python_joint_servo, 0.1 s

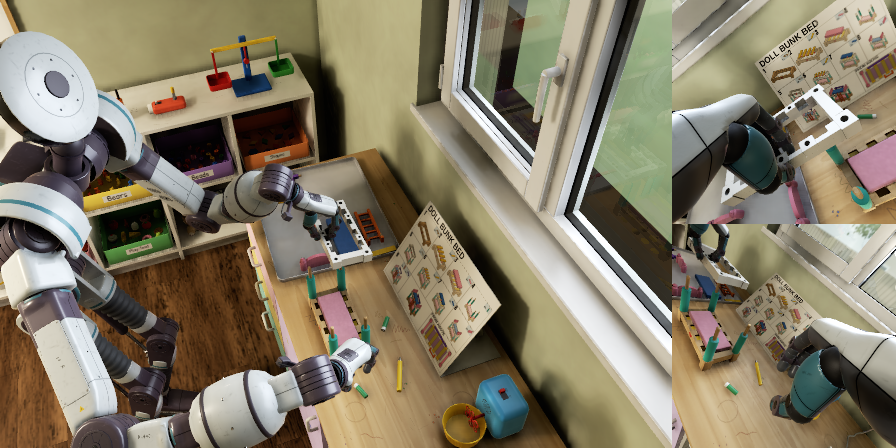R joints 64 51 -31 88 88 -69 -39, 777 -334 274, 8 13 -99, 56 81 15, 40, tips 22 28 153, 33 88 154, 9 88 154. L joints 44 14 -20 121 -4 -110 39, 661 159 233, -1 1 -100, -93 -38 1, 11, tips 22 -40 152, 34 -72 155, 9 -72 155. Torso joints 496. Base. Camera 843 -1106 1564, -8 70 -71, 100 6 -5
right.servo_j([1.114, 0.885, -0.540, 1.530, 1.541, -1.208, -0.672])
right.gripper.move(0.040)
right.move_thumb(0.022, 0.028, 0.153)
right.move_index(0.033, 0.088, 0.154)
right.move_middle(0.009, 0.088, 0.154)
left.servo_j([0.763, 0.243, -0.353, 2.112, -0.066, -1.926, 0.683])
left.gripper.move(0.011)
left.move_thumb(0.022, -0.040, 0.152)
left.move_index(0.034, -0.072, 0.155)
left.move_middle(0.009, -0.072, 0.155)
torso.move(0.496)
base.move(0.000, 0.000, 0.000)

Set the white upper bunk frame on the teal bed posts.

right.servo_j([1.114, 0.885, -0.540, 1.531, 1.542, -1.208, -0.672])
right.move_thumb(0.021, 0.028, 0.153)
left.servo_j([0.817, 0.204, -0.475, 2.076, -0.098, -1.958, 0.775])
left.gripper.move(0.000)
left.move_thumb(0.026, -0.071, 0.140)
left.move_index(0.030, -0.054, 0.148)
left.move_middle(0.008, -0.055, 0.146)
